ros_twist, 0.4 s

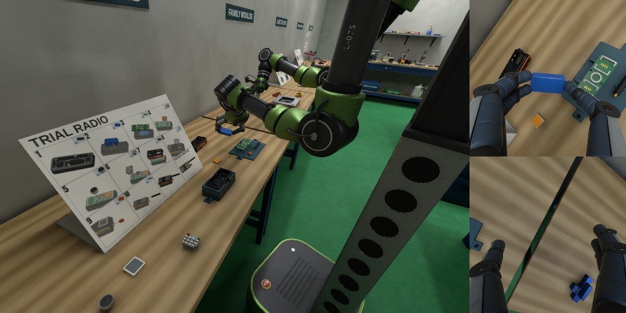R 612 -185 138, 38 12 -92, 75 -62 23, 126, tips 0 -75 146, 12 74 147, -12 74 147. L 499 99 107, 59 -17 -79, -61 -73 -30, 45, tips 0 31 145, 12 -31 147, -12 -31 147. Base. Camera -66 687 478, 56 -64 -52, -73 -68 6

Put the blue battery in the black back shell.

right_twist: {linear: {x: 0.000, y: 0.000, z: 0.000}, angular: {x: 0.00, y: 0.00, z: 0.00}}
right_gripper: {position: 0.126}
right_thumb: {thumb_x: 0.000, thumb_y: 0.000, thumb_z: 0.000}
right_index: {index_x: 0.000, index_y: 0.000, index_z: 0.000}
right_middle: {middle_x: 0.000, middle_y: 0.000, middle_z: 0.000}
left_twist: {linear: {x: -0.074, y: 0.089, z: 0.001}, angular: {x: 0.74, y: -0.42, z: -0.74}}
left_gripper: {position: 0.030}
left_thumb: {thumb_x: 0.000, thumb_y: 0.000, thumb_z: 0.000}
left_index: {index_x: 0.000, index_y: 0.000, index_z: 0.000}
left_middle: {middle_x: 0.000, middle_y: 0.000, middle_z: 0.000}
cmd_vel: {linear: {x: 0.000, y: 0.000}, angular: {z: 0.000}}
